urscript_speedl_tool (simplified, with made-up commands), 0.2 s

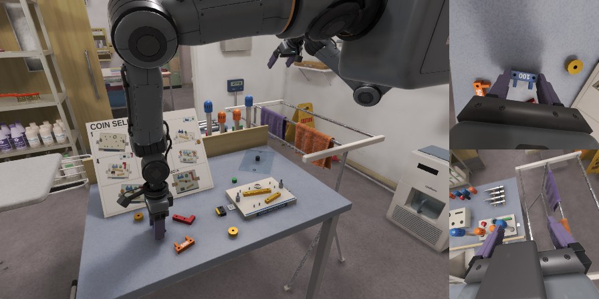R 259 128 1164, -28 72 64, 92 0 39, 94. L -217 521 518, -11 99 -6, -48 0 88, 54. Base. Camera 547, -1 45 90, 100 2 0

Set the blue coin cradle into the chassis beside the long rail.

right: speedl(in_tool([0.000, 0.000, 0.000, 0.00, 0.00, 0.00]), a=5)
right: rq_move(0)
left: speedl(in_tool([0.018, 0.001, 0.000, -0.01, -0.69, 0.00]), a=5)
left: rq_move(136)
set_base([0.000, 0.000, 0.00])
